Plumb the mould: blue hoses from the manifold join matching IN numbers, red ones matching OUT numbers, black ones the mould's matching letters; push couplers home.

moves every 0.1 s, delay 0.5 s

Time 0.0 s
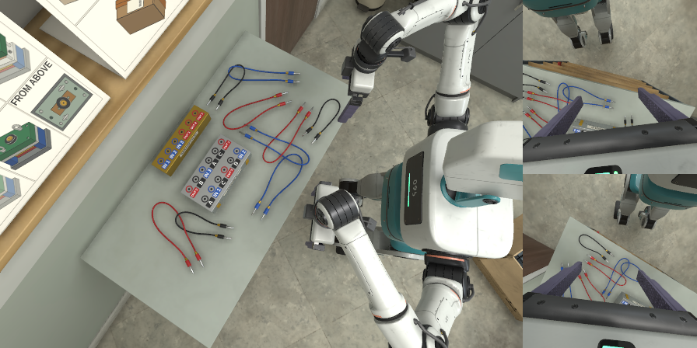C577 R560688347500600500486500401128e621642386 L537701261500600500486500401128e574646197

hold
B500500503
B500500512
B500500524
B500500536
R499500499 L500500498 B500500547
B500500556
R500500499 B500500563
R500500499 B500500569
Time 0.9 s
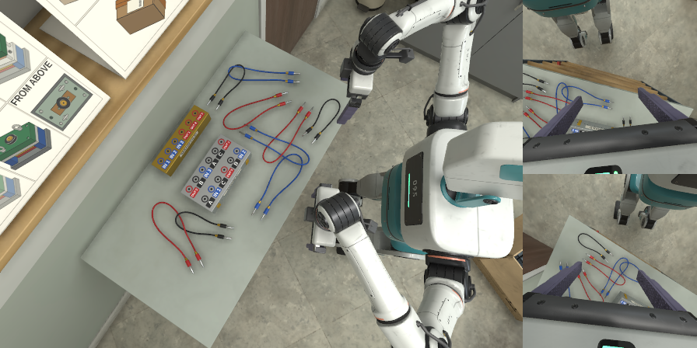C577 R558689346500600500488500401128e619642386 L537701259500600500488500401128e575646196

B500500574
B500500576
B500500576
B500500574
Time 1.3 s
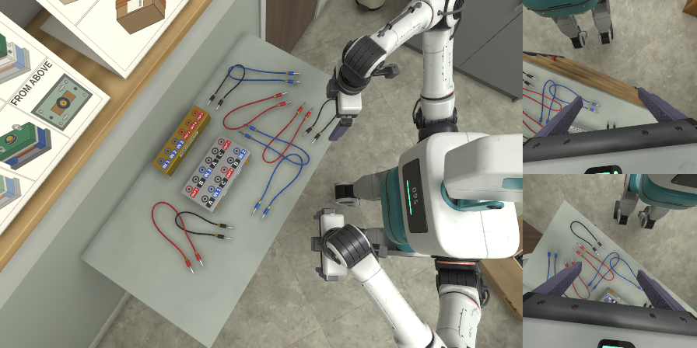C577 R549689331500600500503500400128e605642381 L541701242500600500503500400128e587646187

B500500570
B500500564
B500500556
B500500548
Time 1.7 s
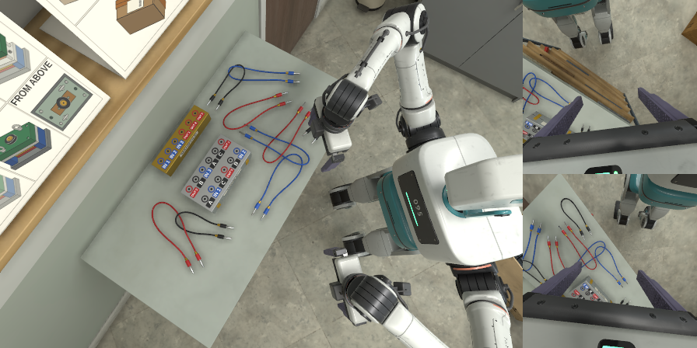C577 R539689308500600500526500403128e583642369 L552701219500600500526500403128e609646176

B500500538
R500500501 B500500526
L499500501 B500500514
R500500502 B503500505
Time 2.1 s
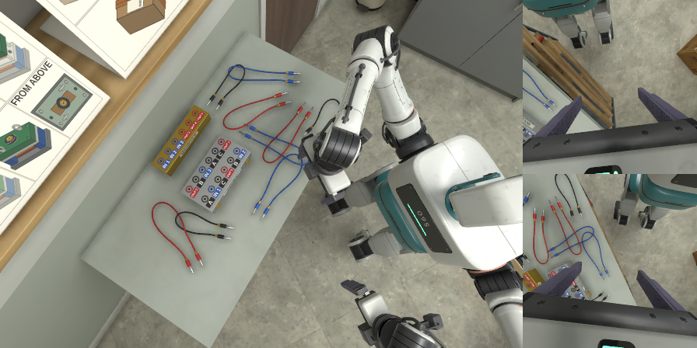C577 R536689285500600500545500411128e565641354 L567701201500600500545500411128e632646170

B512500501
B526500502
B540500504
B550500505
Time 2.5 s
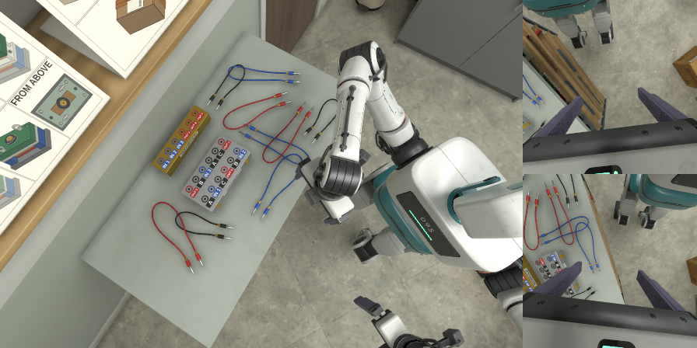C577 R536689274500600500554500416128e556641343 L575701193500600500554500416128e645646170

B557500506
B560501506
B558501506
B553500505
